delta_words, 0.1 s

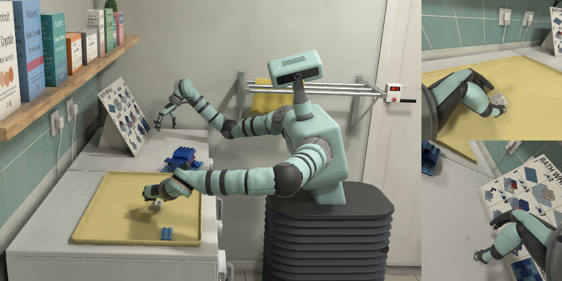R -183 600 2106, 1 100 0, -85 1 -53, 64, tips 13 1 104, 18 78 105, 3 78 105. L -150 634 1395, 4 71 71, 100 0 -6, 26, tips 13 -12 104, 13 -66 105, 5 -36 63. Base. Camera 1527, 1 30 95, 100 -4 0

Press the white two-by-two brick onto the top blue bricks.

R right 0 tipaway 0 open 1t499500500i500500500m500500500 L up 12 near 1 open 1t500500500i500500500m499500500 B500500500
